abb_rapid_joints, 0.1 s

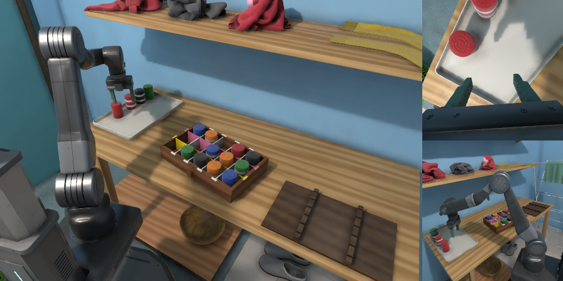R joints -21 35 72 0 69 1, 600 136 131, 7 2 -100, 34 -94 0, 74. Torso joints 322. Base. Camera -441 -540 768, 78 19 -60, 24 -97 1
MoveAbsJ [-20.9,35.0,71.8,-0.1,69.1,0.9], vmax, fine, tool0;
g_MoveTo 73.6;
Set_torso [322.2];
Set_base [0.0,0.0,0.0];

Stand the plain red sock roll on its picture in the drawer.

MoveAbsJ [-24.1,39.2,65.5,-0.3,70.2,4.3], vmax, fine, tool0;
Set_base [0.0,-0.1,0.0];
